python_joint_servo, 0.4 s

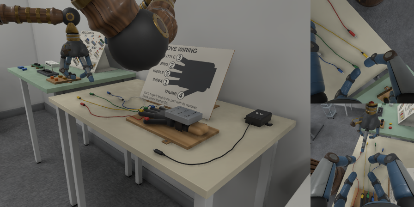R joints 24 38 -56 94 77 -87 79, 626 119 286, -19 73 -66, 80 -26 -53, 56, tips 0 -38 178, 38 0 179, 0 38 179, -38 0 179. L joints 76 58 -100 102 57 -87 28, 591 419 110, 0 -1 -100, -100 3 0, 21, tips 0 20 163, 146 0 158, 0 -20 163, -146 0 158. Torso joints 503. Base. Camera 88 -667 373, 65 69 -33, 73 -69 0
right.servo_j([0.414, 0.662, -0.980, 1.642, 1.335, -1.527, 1.377])
right.gripper.move(0.056)
right.move_thumb(0.000, -0.038, 0.178)
right.move_index(0.038, 0.000, 0.179)
right.move_middle(0.000, 0.038, 0.179)
right.move_ring(-0.038, 0.000, 0.179)
left.servo_j([1.323, 1.012, -1.754, 1.776, 0.996, -1.520, 0.487])
left.gripper.move(0.021)
left.move_thumb(0.000, 0.020, 0.163)
left.move_index(0.146, 0.000, 0.158)
left.move_middle(0.000, -0.020, 0.163)
left.move_ring(-0.146, 0.000, 0.158)
torso.move(0.503)
base.move(0.000, 0.000, 0.000)

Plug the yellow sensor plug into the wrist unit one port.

right.servo_j([0.413, 0.663, -0.979, 1.640, 1.336, -1.527, 1.376])
right.move_index(0.038, 0.000, 0.178)
right.move_middle(0.000, 0.038, 0.178)
right.move_ring(-0.038, 0.000, 0.178)
left.servo_j([1.323, 1.014, -1.770, 1.772, 0.987, -1.500, 0.492])
left.move_thumb(0.000, 0.021, 0.163)
base.move(0.000, 0.000, -0.001)
